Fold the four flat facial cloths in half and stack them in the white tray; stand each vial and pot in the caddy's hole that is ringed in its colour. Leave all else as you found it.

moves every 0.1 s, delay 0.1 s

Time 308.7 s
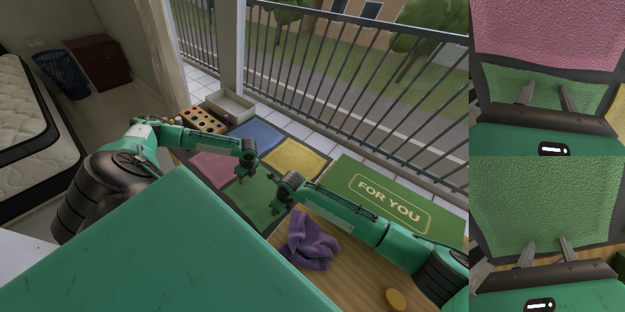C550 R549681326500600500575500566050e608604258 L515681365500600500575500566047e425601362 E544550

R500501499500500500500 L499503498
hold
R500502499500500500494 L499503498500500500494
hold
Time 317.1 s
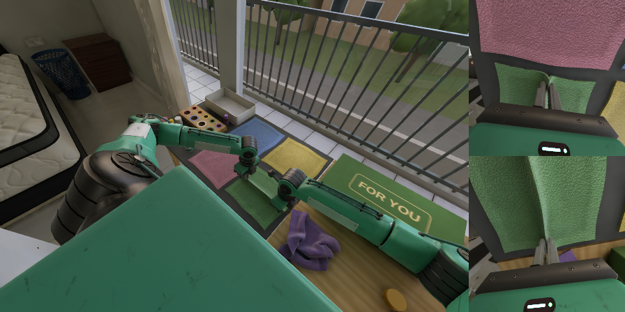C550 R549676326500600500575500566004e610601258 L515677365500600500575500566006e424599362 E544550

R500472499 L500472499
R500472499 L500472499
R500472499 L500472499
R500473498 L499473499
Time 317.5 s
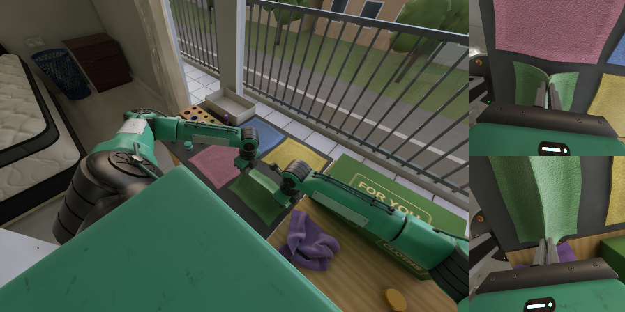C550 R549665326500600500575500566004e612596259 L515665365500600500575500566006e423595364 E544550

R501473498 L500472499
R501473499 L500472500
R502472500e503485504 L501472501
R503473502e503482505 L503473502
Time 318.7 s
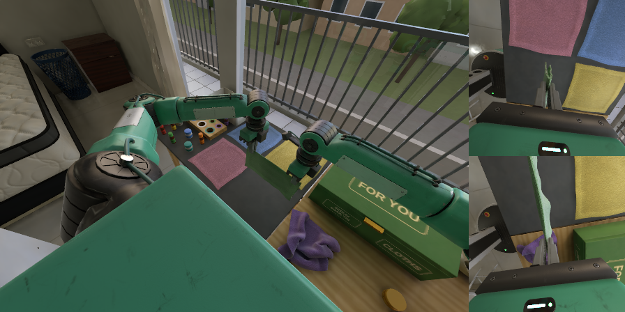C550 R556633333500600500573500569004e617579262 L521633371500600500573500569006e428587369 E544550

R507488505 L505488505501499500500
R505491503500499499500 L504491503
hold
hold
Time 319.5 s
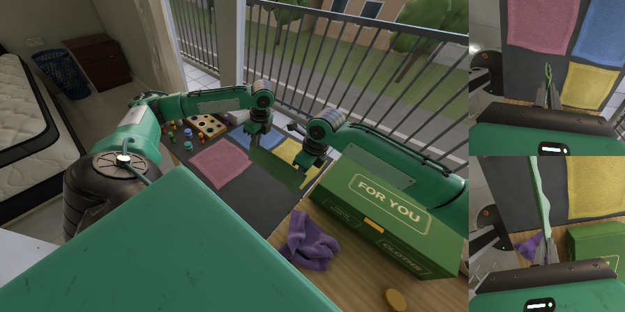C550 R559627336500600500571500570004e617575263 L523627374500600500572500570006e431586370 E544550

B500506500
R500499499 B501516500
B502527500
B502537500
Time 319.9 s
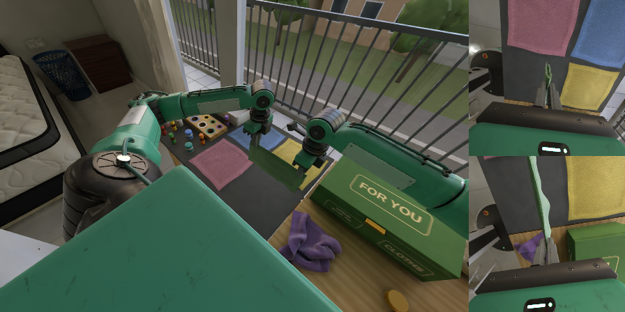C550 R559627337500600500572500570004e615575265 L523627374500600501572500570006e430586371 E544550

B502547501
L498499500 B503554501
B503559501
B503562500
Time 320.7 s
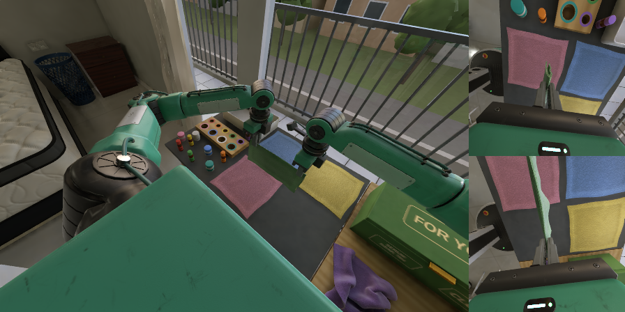C550 R559627337500600500571500570004e616575264 L523627374500600500572500570006e431586370 E544550

B503554501
B502546501
B502538500
B502528500
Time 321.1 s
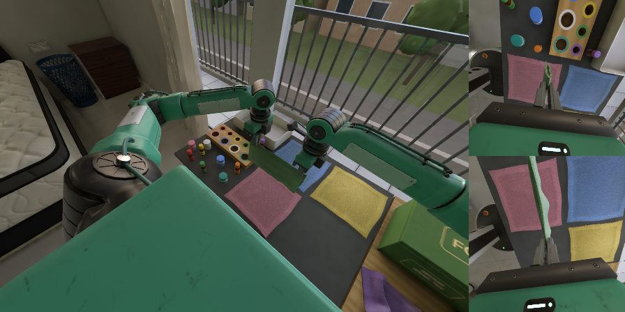C550 R560627336500600500572500570004e617575263 L524627373501600500572500570006e432586370 E544550

B501517500
B501507500
B503506500
B508514500
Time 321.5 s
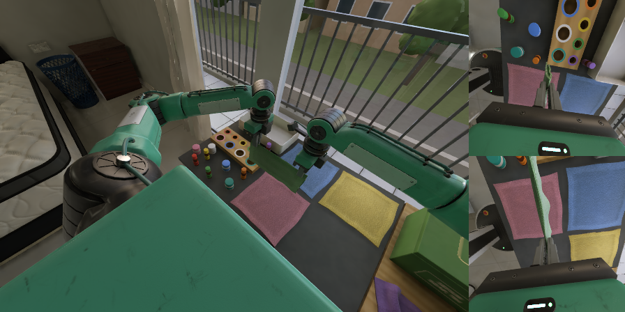C550 R560627336500600500572500570004e618575262 L524627373501600500572500570006e432586370 E544550

B513524500
L497502504499499500500 B519533500
L498501503 B523541500
B527548500
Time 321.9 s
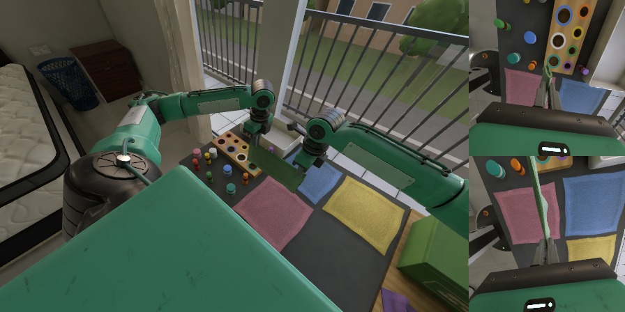C550 R559627337500600500572500570004e616576265 L523627374500600500571500570006e431586371 E544550

B530552500
B532556500
B533558499
B533558500
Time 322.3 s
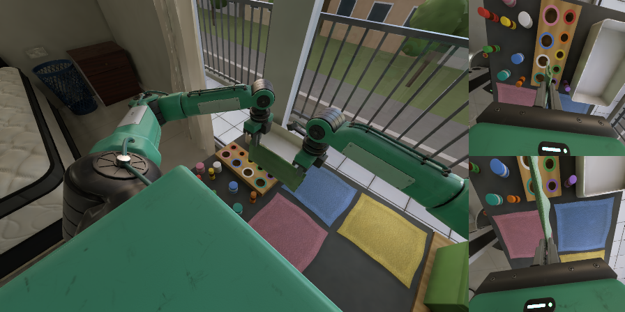C550 R559627337500600500572500570004e616575264 L523627374500600500571500570006e431586371 E544550

B532557500
B530554500
B528549500
B524542500
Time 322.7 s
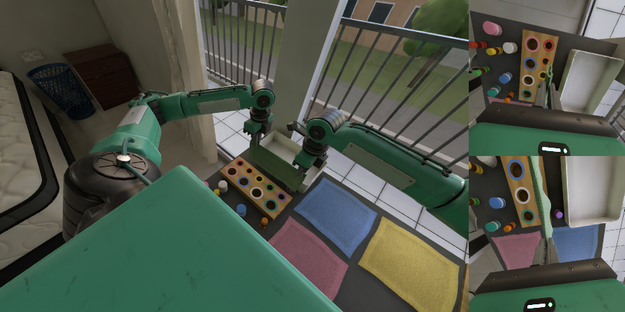C550 R559627336500600500571500570004e617575263 L523627373500600500571500570006e431586370 E544550

B520535500
B515527500
B510517500
B504507500
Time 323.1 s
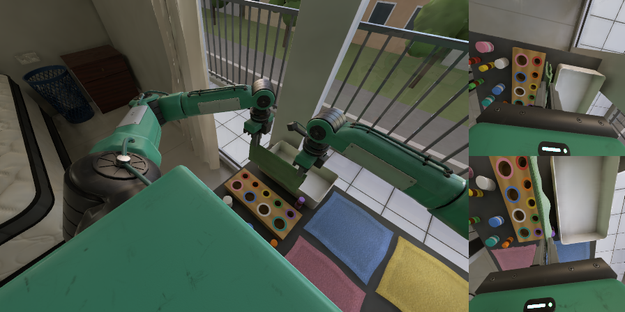C550 R559627336500600500572500570004e617575262 L523627373500600500571500570006e431586369 E544550

hold
hold
hold
hold
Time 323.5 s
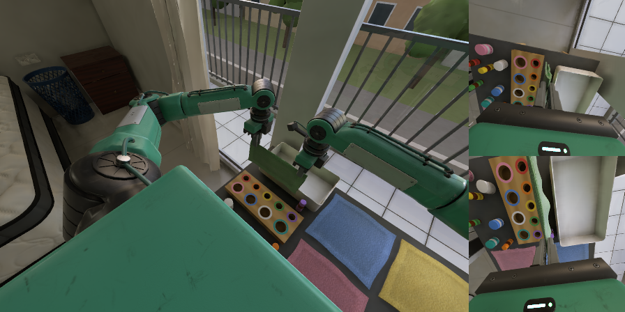C550 R559627336500600500572500570004e617575264 L523627373500600500571500570006e431586371 E544550

hold
hold
hold
hold
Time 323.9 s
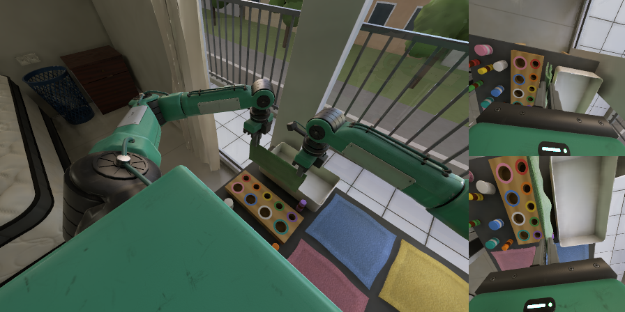C550 R559627336500600500571500570004e617575263 L523627374500600500571500570006e431586370 E544550

hold
hold
E492500
E468502
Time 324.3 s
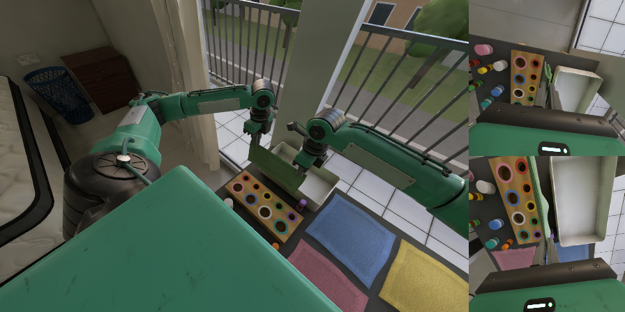C550 R559627336500600500572500570004e617575263 L523627374500600500571500570006e431586370 E544550

E435503
E404505
E387506
E389506
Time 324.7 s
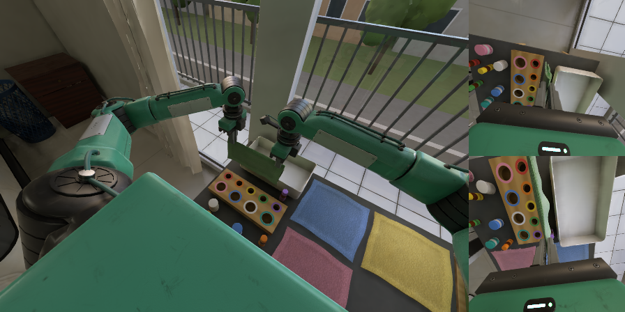C551 R535627347500600500555500584004e607575288 L492627375500600500554500584006e403586352 E531551

E409505
E443503
hold
hold
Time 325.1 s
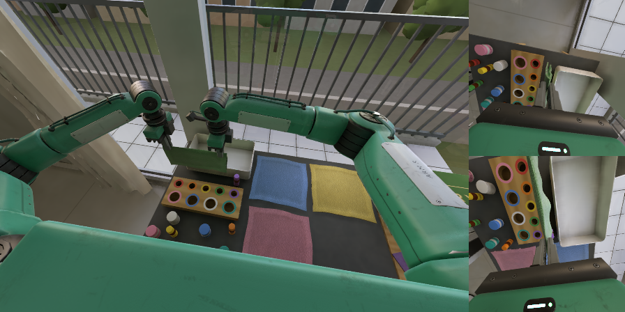C552 R486627351500600500516500599004e576575327 L435627360500600500516500599006e363585302 E507552

hold
hold
hold
hold
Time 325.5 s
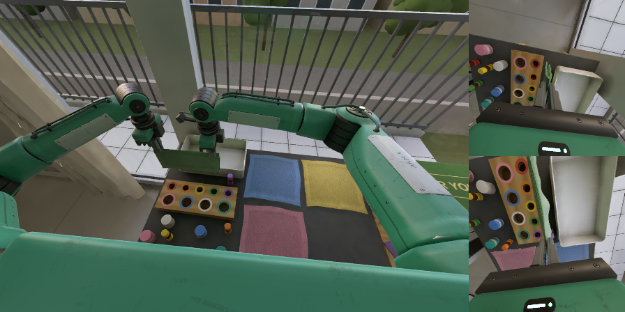C552 R482627351500600500513500599004e572575329 L431627358500600500512500599006e361585298 E505552

hold
hold
hold
hold
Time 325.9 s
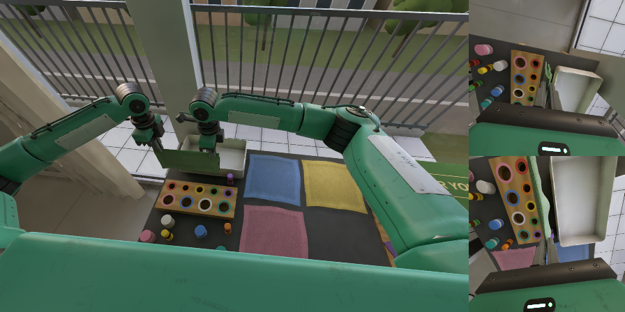C552 R482627351500600500512500599004e572575329 L431627358500600500512500599006e361585297 E505552

hold
hold
hold
hold
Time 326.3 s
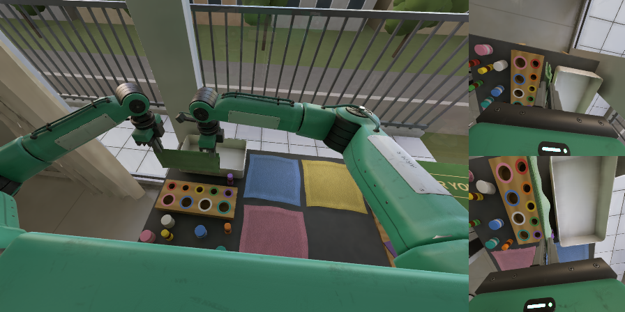C552 R482627351500600500512500599004e572575329 L431627358500600500512500599006e361585297 E505552

hold
hold
hold
hold
R503499503 L503499503
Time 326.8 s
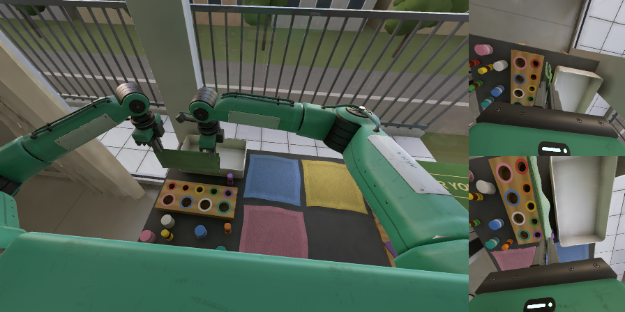C552 R482627351500600500512500599004e572575329 L431627358500600500512500599006e361585297 E505552

R505499507501500500500 L505499507501500500500
R507499513502500500500 L507499513502500500500
R509499517 L509499517502500500500
R511499522502500500500 L511499522502500500500
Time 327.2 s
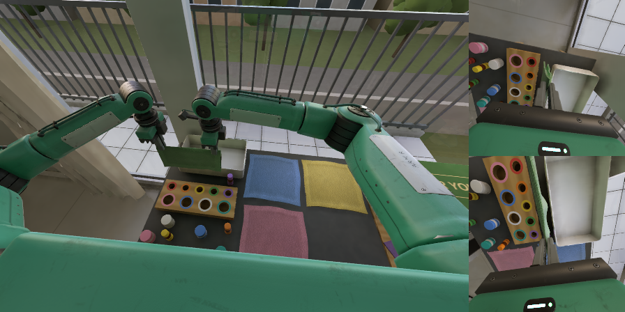C552 R484627355500600501513499599004e573574329 L433627362501600501512498599006e363586300 E505552

R512499525503500500500 L512499526503500500500
R513499527504500499500 L513499527504500500500
R513499527504500499500 L514499527504500500500
R514498527504500500500 L514498528503501499500
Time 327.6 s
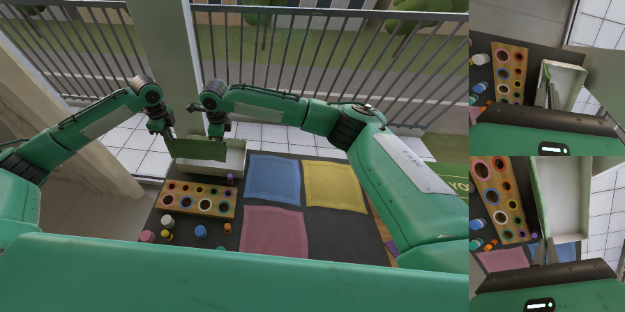C552 R489627366501600505513495599004e575573329 L438627373501600505512495599006e369588307 E505552

R514498528504500500500 L514499528503501499500
R514499528503500500500e500494501 L514499528504500500500
R513499527503500500500 L513499528504500500500
R513499527504500499500 L513499527503500500500
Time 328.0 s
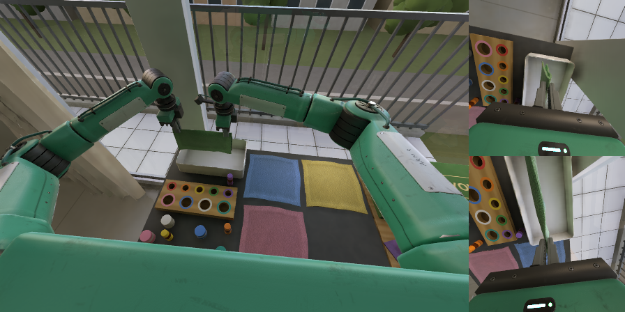C552 R495627379501600509513491599004e576572329 L443627386501600510513490599006e377589314 E505552

R513500527504500499500 L513499527503500500500
R513501527 L514500527503500499500
R513504526502500500500 L513505525
R511511522 L511512522
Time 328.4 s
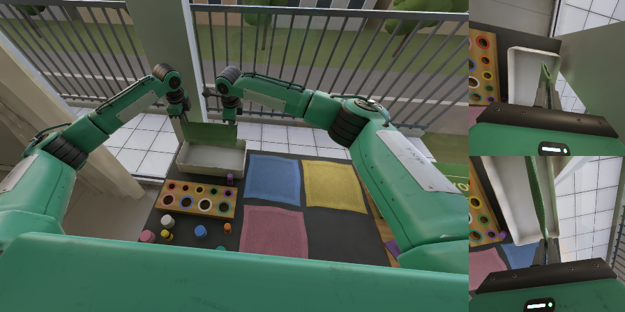C552 R500627391502599513513487598004e575570330 L449628398502599513513487598006e386589321 E505552

R509518517 L509518518
R506524510 L506523511
R503527505 L504526505
R502526501 L502526501
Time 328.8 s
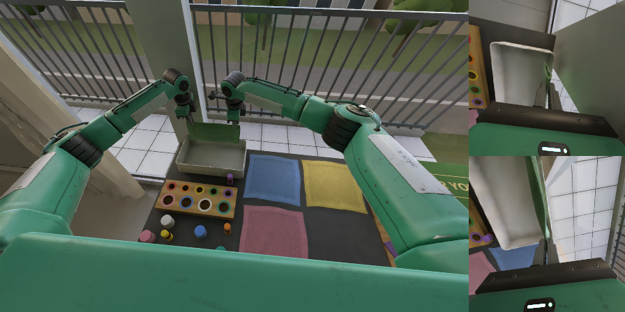C552 R503636398502599513513487598004e572574329 L452636405502599513513487598006e393591324 E505552

R501523500e494510498 L501523499
R501518499 L501518499
R501514499 L501515498
R500511499 L501511499
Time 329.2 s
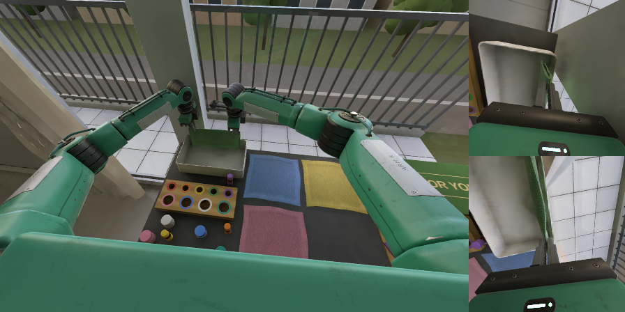C552 R504646398503599513513486598004e571579328 L452646406502599513513487598006e395596323 E505552

R500507499 L500507499
R501503499
hold
hold
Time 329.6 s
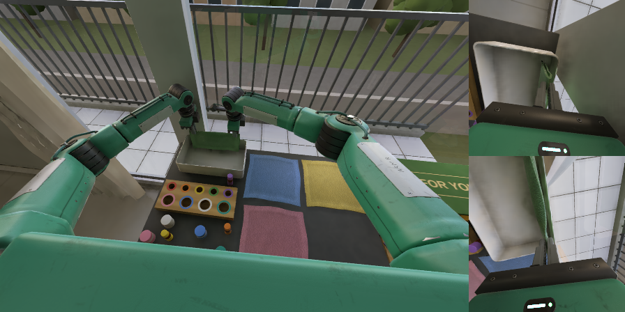C552 R503649398502599514513486598004e570581328 L452649405502599513513487598006e395597323 E505552

L501499499
hold
R501499498
R501502498 L500501498
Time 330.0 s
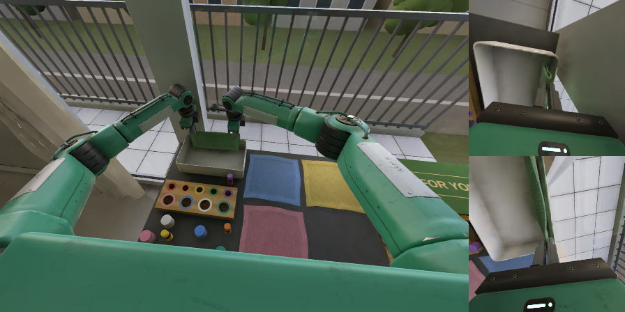C552 R503649398502599514513486598004e570581328 L452649406502599513513487598006e395597323 E505552

R501505497 L500504497
R500508495 L500508495
R500509493 L500510493e498502498
R499509490 L499509490
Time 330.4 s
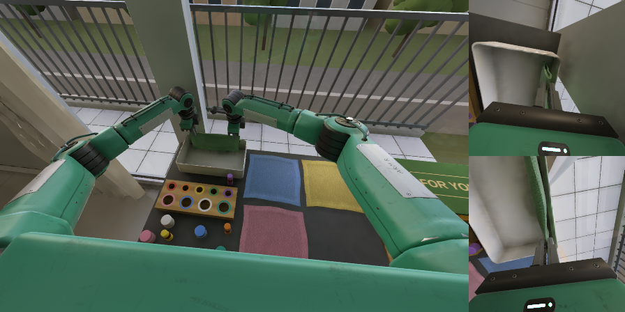C552 R503652397503599514513486598004e570582328 L452652404502599513513487598006e395598322 E505552

R499507488 L499506489
R499507488 L500507487
R499507488 L499507488
R500508488 L499508488
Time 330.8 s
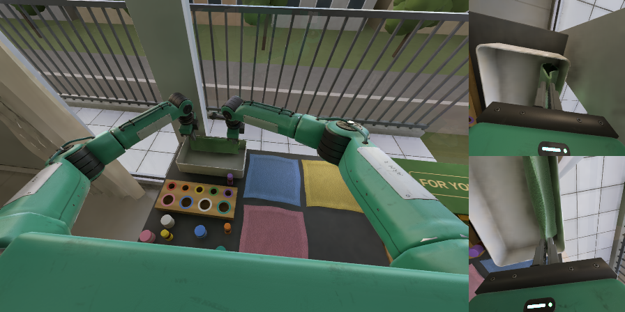C552 R502656393503599514513486598004e572584327 L451656400502599513513486598006e392599320 E505552

R500508488 L499507488
R500508489 L500508489
R499508489e500503499 L499509489
R499509489 L499509489
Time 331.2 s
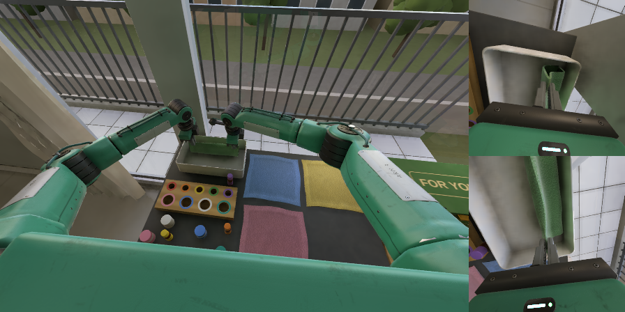C552 R502660388502599514513486598004e574587326 L451660395502599513513487598006e389601317 E505552

R499509489 L499508490
R499509489 L500508489
R500509490 L500508489
R500508490 L499508490
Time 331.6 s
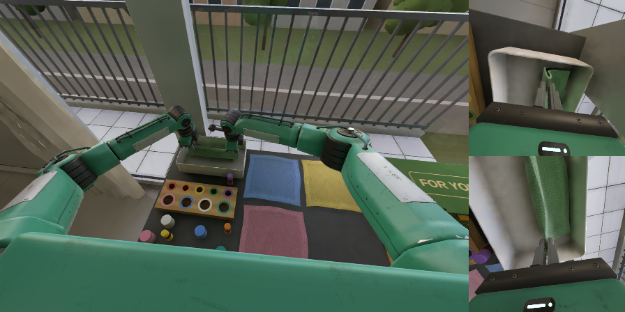C552 R501664384503599514513486598004e575589325 L450664391502599513513486598006e387603314 E505552

R500509489 L499509489
R499509489 L499509489
R499509489 L499508489
R499508489 L499508489
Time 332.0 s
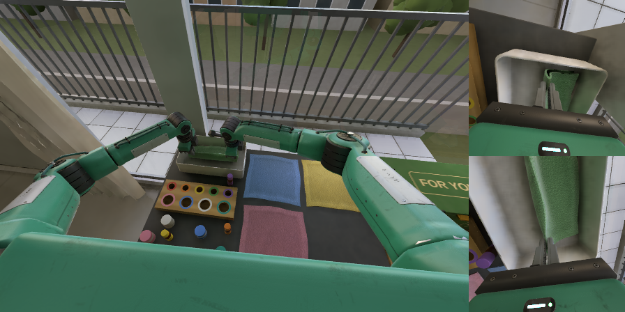C552 R501669380502599514513486598004e576592324 L449669387503599513513486598006e385605311 E505552

R500508489 L500508489
R500508489 L500508489
R499508489 L499508489
R499507490 L499507490
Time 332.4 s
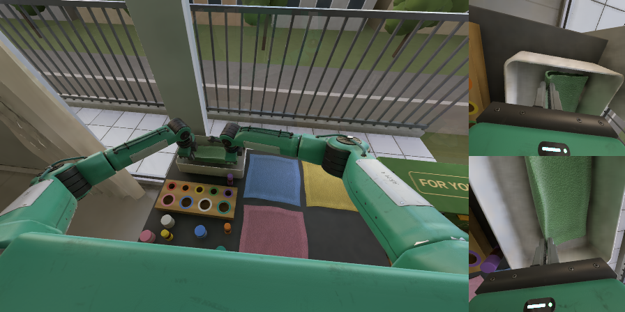C552 R500673375503599514513486598004e577594323 L449673383503599513513486598006e383607309 E505552

R499505492 L499505492
R500504494 L500504494
R501503496 L500503495
R501501497
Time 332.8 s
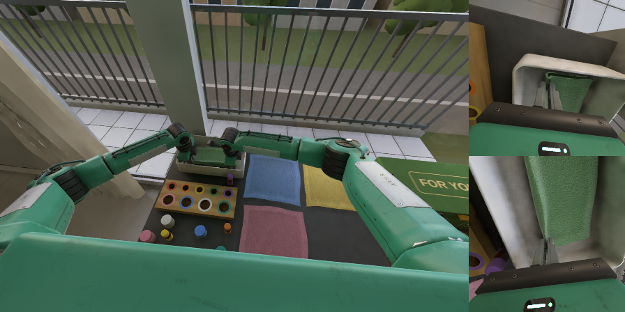C552 R500675373503599514513486598004e577596322 L449675380503599513514486598006e382608307 E505552

hold
hold
hold
R501499500500500501516 L501499499501499500514
hold
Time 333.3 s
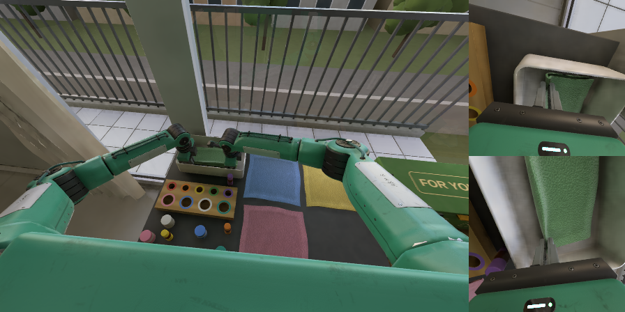C552 R500676372502599514513486598004e577596322 L448676379503599513513486598006e382608306 E505552

hold
hold
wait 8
R500499499500500500510 L501499499500500501510
hold
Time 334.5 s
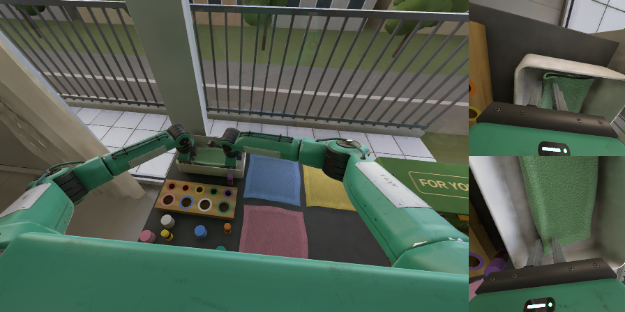C552 R500676372502599514513486598020e578597322 L448676379503599514513486598020e381608306 E505552

hold
hold
R501498498 L500498499
R501497497 L500496498
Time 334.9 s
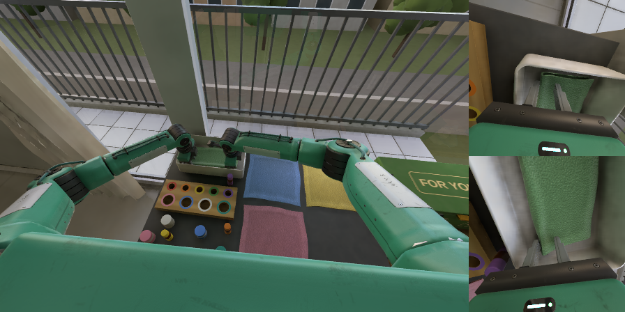C552 R500676372502599513513486598030e577597322 L449676379502599514513486598030e382608306 E505552

R501495497 L500494497
R500492496 L501492495
R500489495e501493503 L500489495
R501486495 L500486496
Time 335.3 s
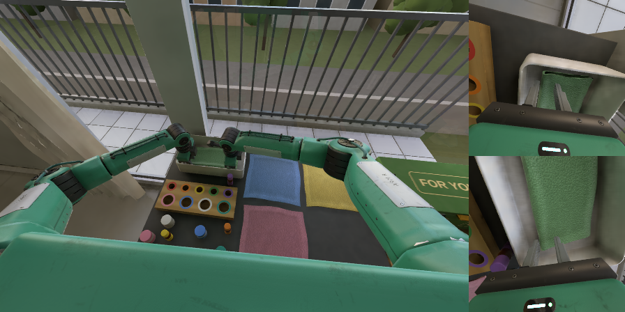C552 R499673371502599513513486598030e578596322 L449673378502599514513486598030e381607306 E505552

R501482496 L500482496
R500478496 L500477496
R501473496 L501472496500501500500
R503469495 L503469496
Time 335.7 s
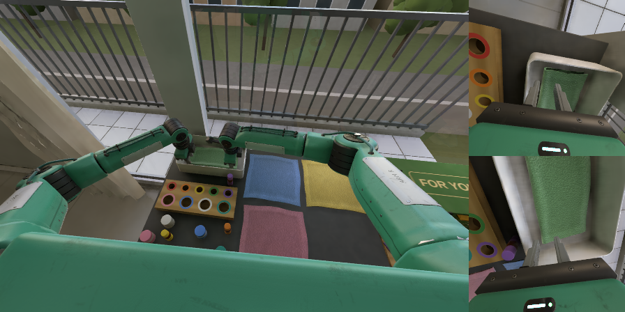C552 R499665370502599514513486598030e581592323 L448665377502599514513486598030e379605306 E505552

R505469495500500500510 L504469495500500500510
R507471494 L506471494
R507476494500500500510 L507476494500500500514
R506484495 L507483495
